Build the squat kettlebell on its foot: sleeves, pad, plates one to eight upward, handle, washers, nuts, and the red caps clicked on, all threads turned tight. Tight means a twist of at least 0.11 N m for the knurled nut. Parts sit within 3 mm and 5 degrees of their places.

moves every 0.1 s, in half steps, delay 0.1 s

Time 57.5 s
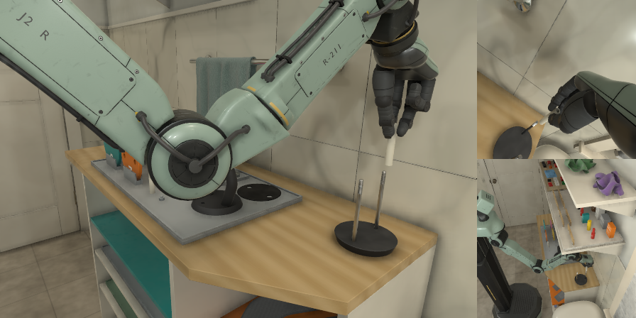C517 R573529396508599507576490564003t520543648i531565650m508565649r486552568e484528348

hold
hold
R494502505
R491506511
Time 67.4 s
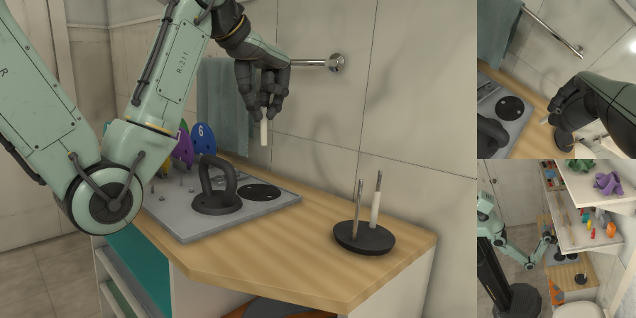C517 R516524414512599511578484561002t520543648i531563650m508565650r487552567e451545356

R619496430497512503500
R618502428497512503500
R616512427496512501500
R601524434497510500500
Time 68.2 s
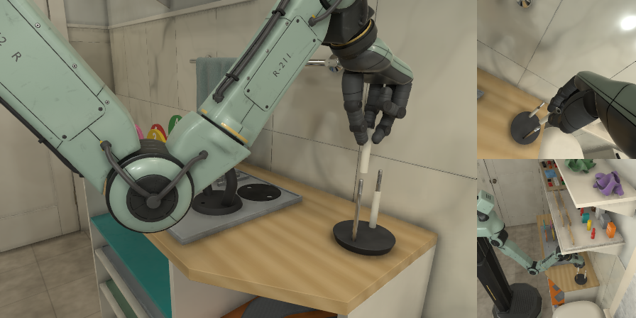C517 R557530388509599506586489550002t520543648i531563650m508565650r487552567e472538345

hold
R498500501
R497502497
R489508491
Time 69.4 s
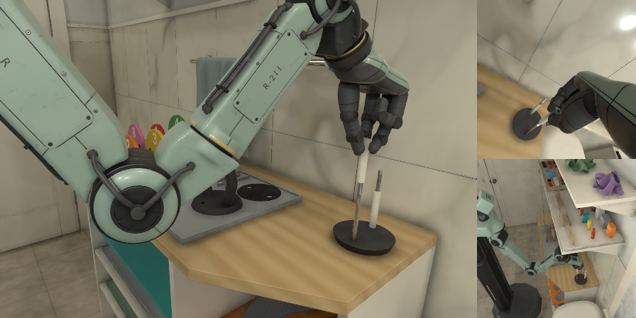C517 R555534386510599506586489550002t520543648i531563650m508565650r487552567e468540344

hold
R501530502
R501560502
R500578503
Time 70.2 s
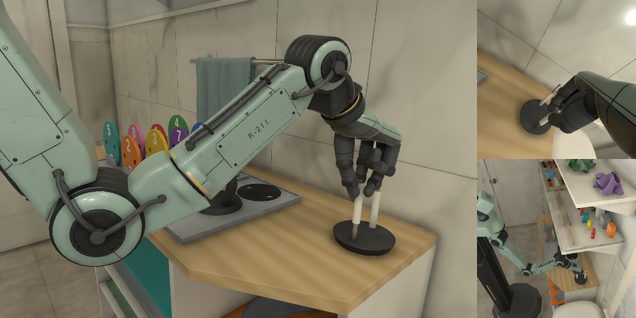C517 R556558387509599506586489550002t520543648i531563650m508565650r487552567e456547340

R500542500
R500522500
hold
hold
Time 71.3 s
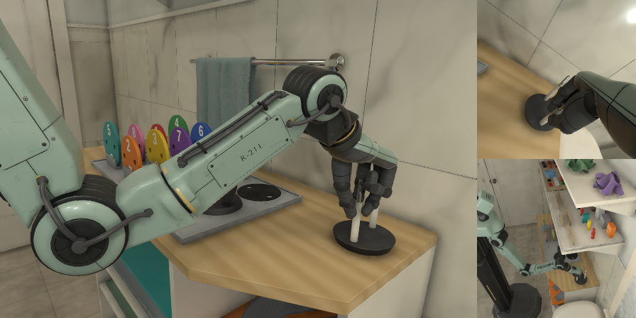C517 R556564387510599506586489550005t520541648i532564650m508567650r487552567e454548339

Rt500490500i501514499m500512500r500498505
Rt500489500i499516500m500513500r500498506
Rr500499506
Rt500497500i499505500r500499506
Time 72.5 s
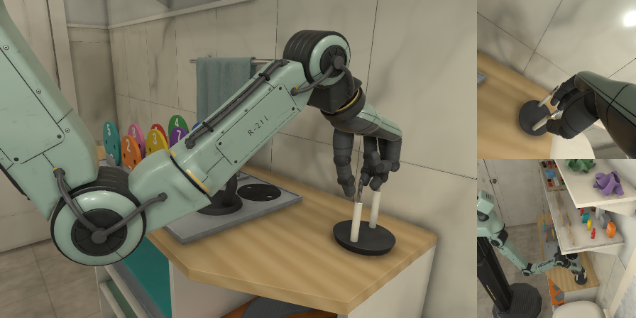C517 R556549387510599506586488550032t519531649i531581650m508582650r487548580e461545341

R500484500
R500496500
hold
hold
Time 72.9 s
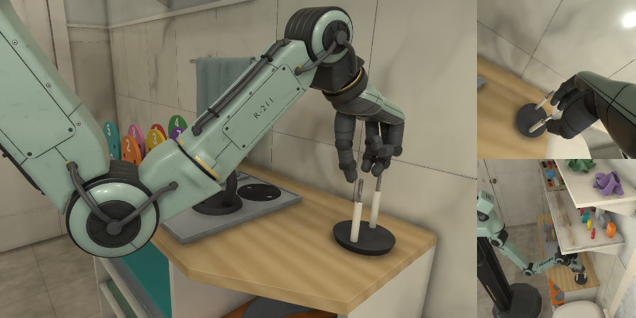C517 R556546387509599506586489550032t519531649i531581650m508582650r487548580e462544342

Rt500499501i500502501m500499500
Rt500490502i498513503m499491495
Rt500475502i495526502m498475473
Rt500465500i490536499m499473454
Rt500469498i492527497m498485453
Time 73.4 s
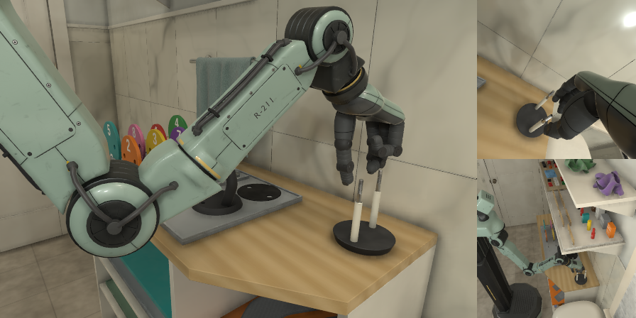C517 R556546387509599506586489550048t519515651i529600653m509563632r487548580e462544342

Rt500479496i494519495m500495472
Ri497507497m502499487
Ri498504499m501499493
hold
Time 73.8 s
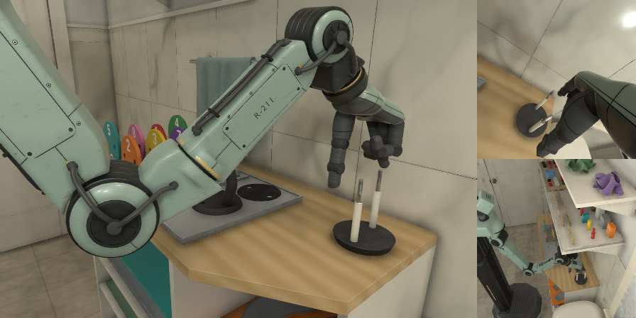C517 R556546387509599506586489550080t519487647i521621650m508553592r487548580e462544342

hold
hold
R480496517500484500500t500507502i499493502
R458496536498466501500t500510502i499489502
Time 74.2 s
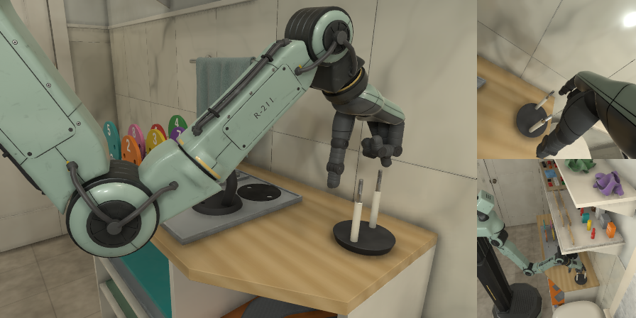C517 R555546387509599506585489551082t519487647i520625648m508553589r487548580e462544342

R446502557497452503500t501513501i500487501
R442512571497442503500t500512500i500489500
R447522580497436503500t500510500i500490500
R451530584497436505500t500509500i500490498
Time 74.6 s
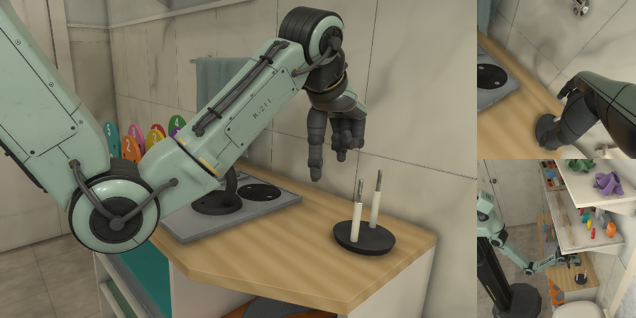C517 R543547401506600506559492580059t520502649i519609650m508553589r487548580e462544344

R454532587497436505500t500508498i500489492
R455534586497436503500t500509491i500496497
R455538589497434500500t500504496i500498494
R454542587496434501500t500503494
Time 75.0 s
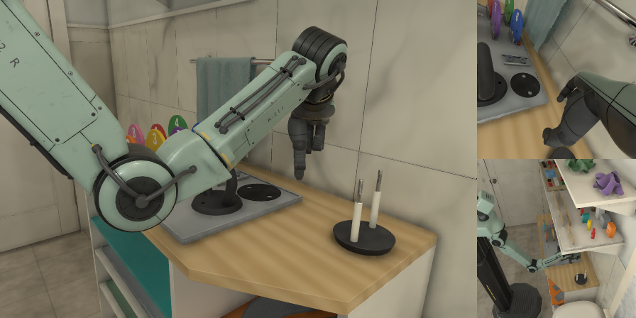C517 R533555419501600504514496599042t520514644i519598645m508553589r487548580e466540350

R454542587496436501500t500504502i501493496m500500499r500500499
R454542587497436500500t499501498i500500499m501500500r500500501
R454544582499438498500t498500498
R456546577500442500500t500499497m500500501r500500501
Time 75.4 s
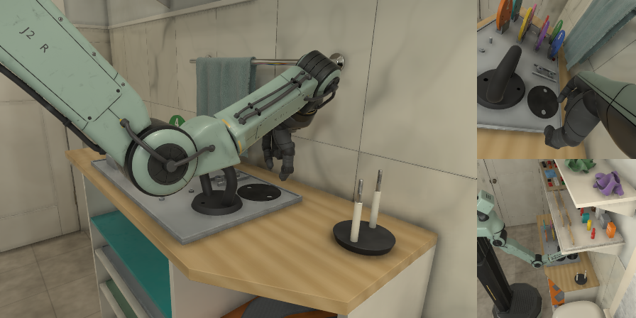C517 R521566440500600500460500592039t519516642i520596641m508553589r487548580e471531365

R464550562500452500500
R474554543499466498500
R485538523499482498500
R494512508502494499500
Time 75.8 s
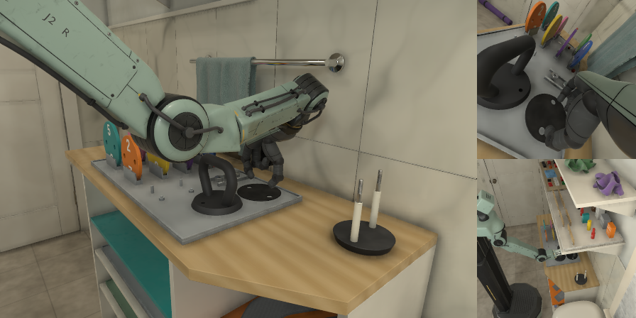C517 R515576450500600498437502578040t519516641i520597641m508553590r487548580e473525374

hold
hold
hold
hold
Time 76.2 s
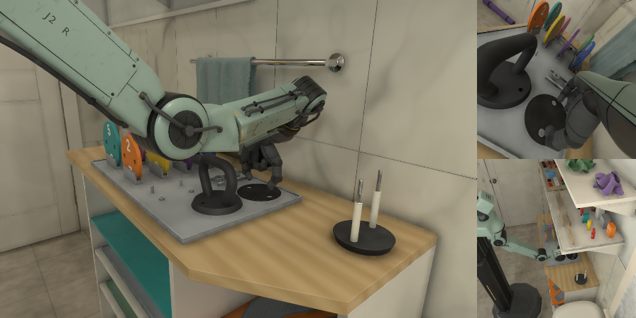C517 R515576451501600499436501577040t519516641i520597641m508553590r487548580e473524374

R501502502
R503500500
hold
hold
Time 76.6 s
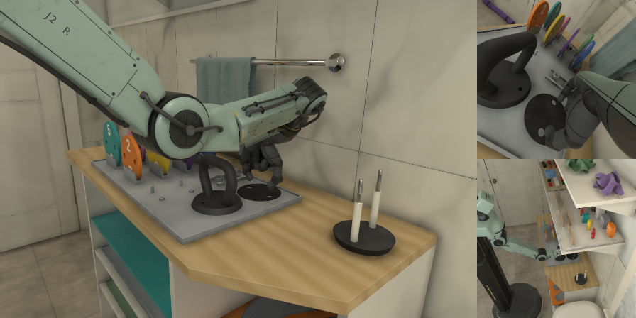C517 R515576451501600499436501577040t519516641i520597641m508553590r487548580e474524375

hold
R497518500498502501500
R496534498
R497532497
R500520500
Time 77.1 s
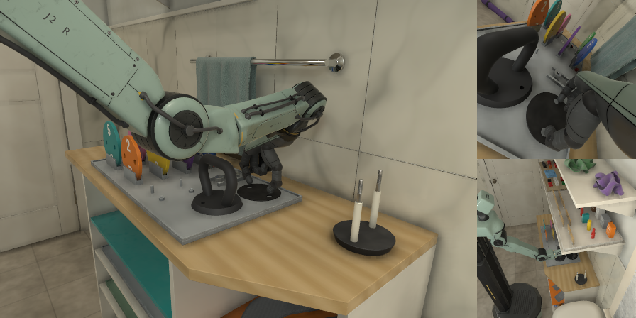C517 R515580451500600499437501578040t519516641i520597641m508553590r487548580e473524374

R502512499500502500500
hold
R500512500
Ri499500501
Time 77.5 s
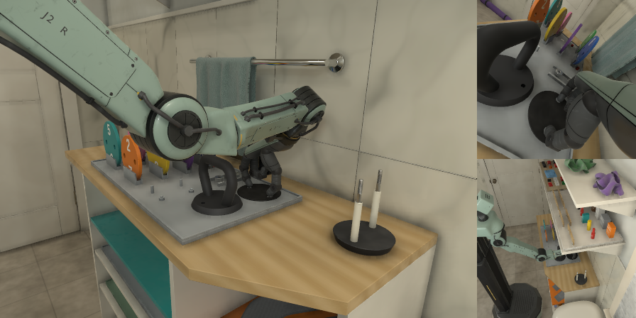C517 R515581451500600499438501578040t519516640i520597641m508553590r487548580e473525374

Rt501502497i500498497
R500516500t502505492i501495492
R500520500t502505492
Rt502505492i502495493
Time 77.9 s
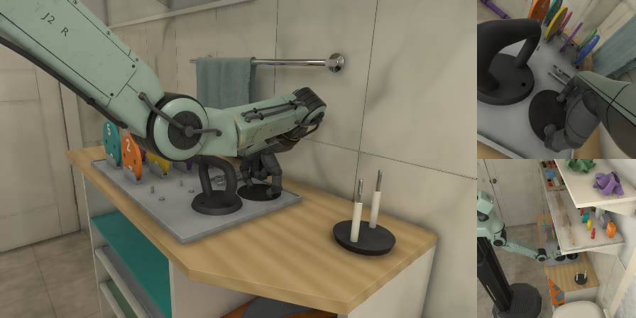C517 R515583451500600499438501578034t521520634i521593634m508553590r487548580e473525374

Rt501504496i500500501
Rt499504501i500495500m500500499r500500499
Rt498507501i501491500m500499496r500500496
R500498500t499510500i502487498
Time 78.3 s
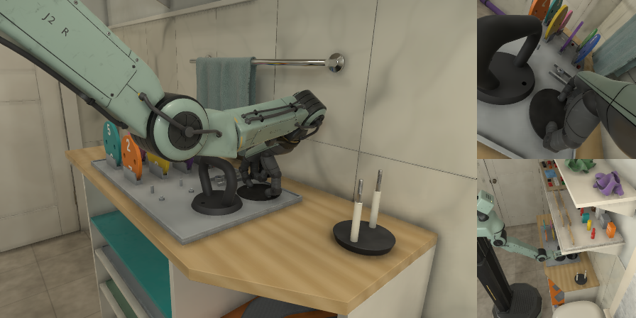C517 R515583451500600499438501578034t521520633i521593634m508552589r487548579e473525374

R500492500t500511499m500500496r500500496
R500482500t500512498i501488497m500500496r500500496
R499474498m500500496
R499466498m500500496r500500497
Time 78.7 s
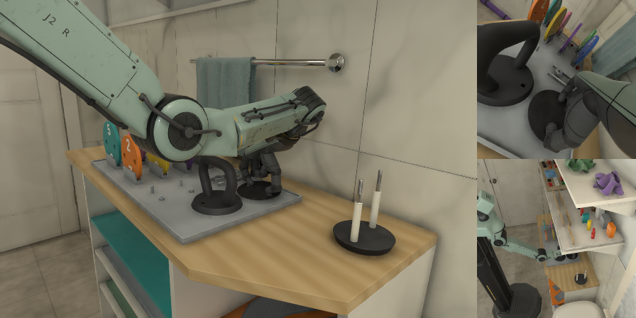C517 R515580450500600499438501578034t521519634i521592634m508552583r487548574e473525374

R500464500m500500496r500501497
R500476500
Rm500500496r500501497
hold
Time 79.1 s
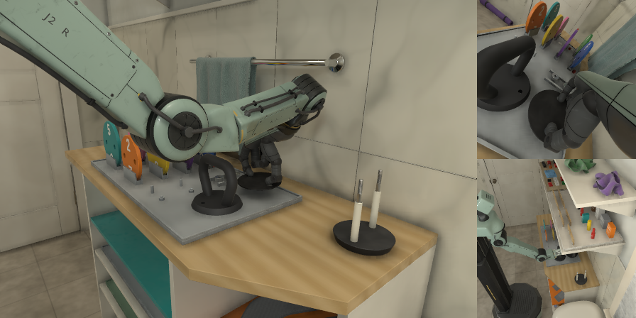C517 R515575450500600499438501578034t521519634i521592634m508552579r487549570e473525374

Rm500501498r500501498
R502498496500502500500
R512490468500514500500m500502499r500502499
R523484438500526500500
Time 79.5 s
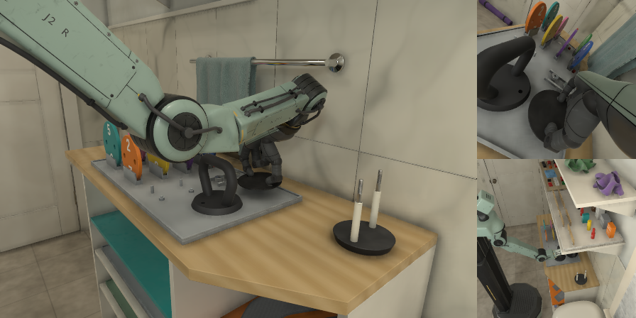C517 R515574449500600499439501579034t521519634i521592634m508553577r487550569e473525374

R529484414500536500500
R532488399500542500500
R528494392500546500500
R526496388500546500500
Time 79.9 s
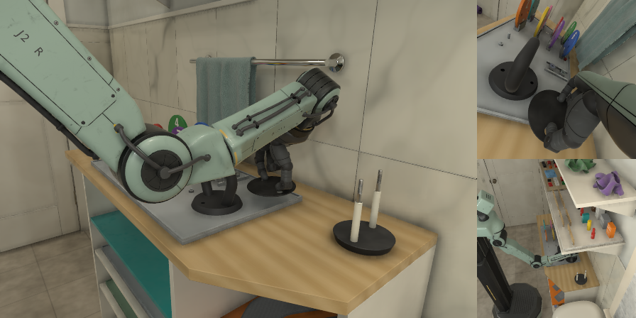C517 R522571429500600499465501594035t521519634i521592634m508554576r487552568e469535360

R527498387500546500500
R527500387498548501500
R524502387498548501500
R523502385497548500500
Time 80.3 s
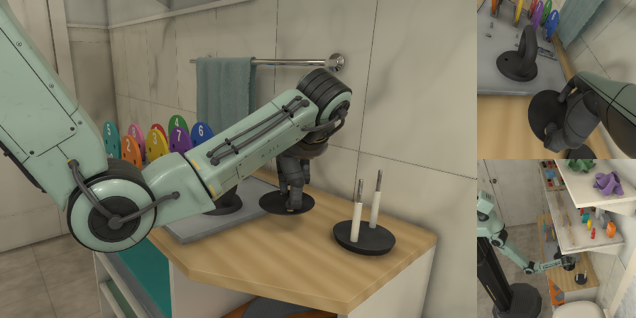C517 R528571405500600500501500600035t521519634i521592634m508554576r487552568e460544345

R524502387497546500500
R527504387498546501500
R532508390498548501500
R539510398497550500500
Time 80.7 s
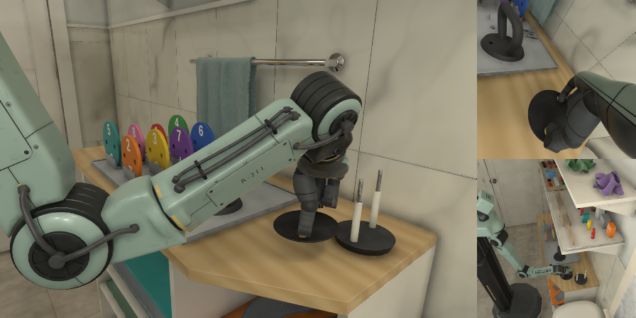C517 R533571380499600500536500593035t521519634i521592634m508554576r487552568e452549334

R553510420497550500500
R565514447497550500500
R566528472497544500500
R554538493499532498500
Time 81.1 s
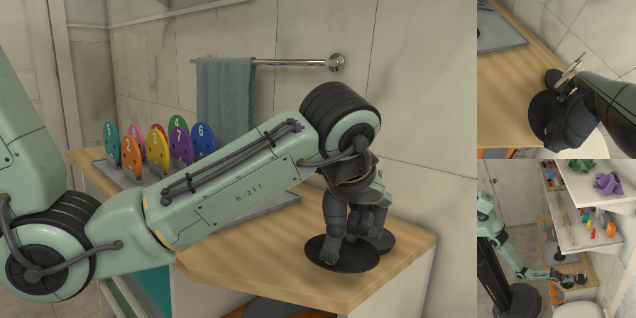C517 R547575364498600500571501571035t521519634i521592634m508554576r487552568e451550330

R533528501497518497500
R511510501
hold
hold
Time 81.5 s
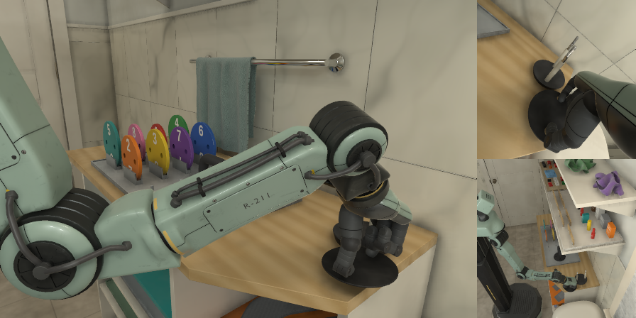C517 R551579364499600499576501565035t521519634i521592634m508554576r487552568e451550331

R503508500
R503516500
R502520499
R500520497
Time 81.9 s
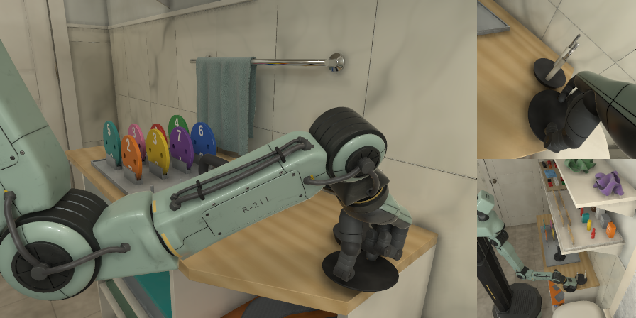C517 R551582364499600499576501565035t521519634i521592634m508554576r487552568e450550330

R502520499
R500518500
R500510500
hold
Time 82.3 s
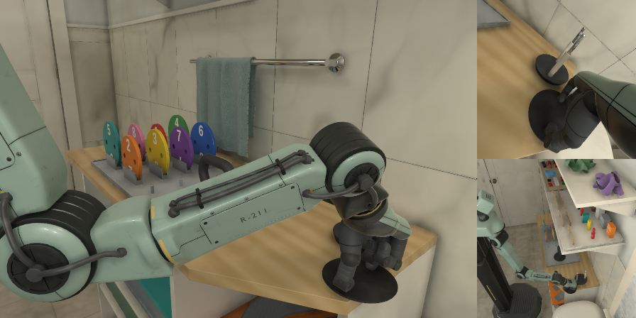C517 R551585363499600499576501565035t521519634i521592634m508554576r487552568e450550330

hold
Rt501506499i501495499
Rt499500500i500499500
Rt500499501i500501501
Rt499499502i499501502
Ri499502503
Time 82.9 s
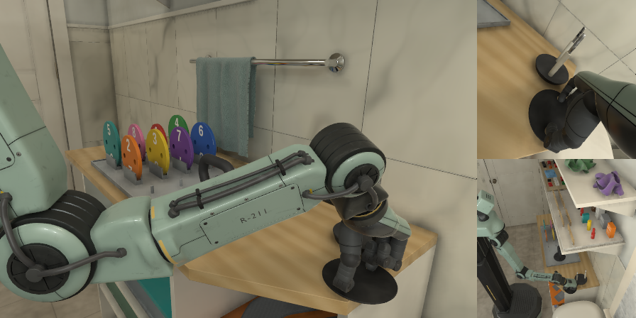C517 R551585363499600499576501565035t521519634i521592634m508554576r487552568e450550330

Rt498499503i499502504
Rt498498502
Rt498498502
Rt499497502i499503502
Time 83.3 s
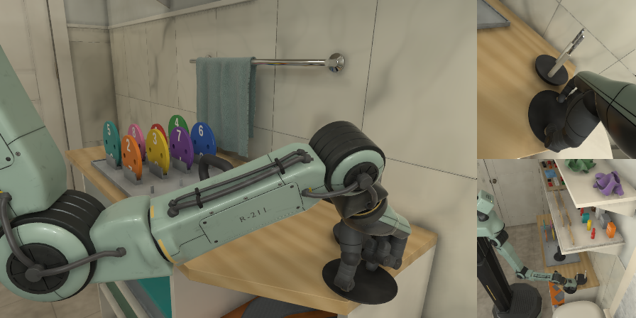C517 R551585363500600499576501565036t519518637i520592638m508554576r487552568e450550330

R500504500t500496503i499504502
R500492500
R499478498t501495502
R502464499t501499499i500500499
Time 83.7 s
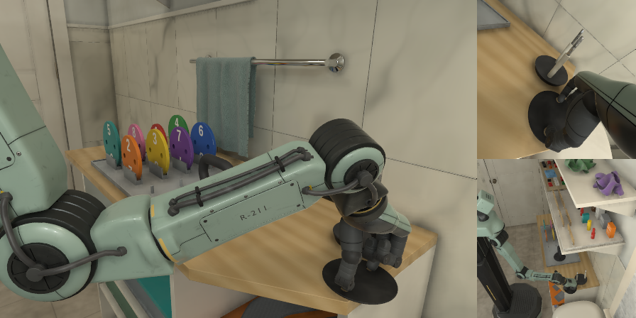C517 R551584363499600499576501565040t519516640i520596640m508554576r487552568e450550330

R500458500t501502498m500499505r500498505
R500466500m500499507r500499506
R500484500t500502499m500500507r500499506
Rm500500507r500499506
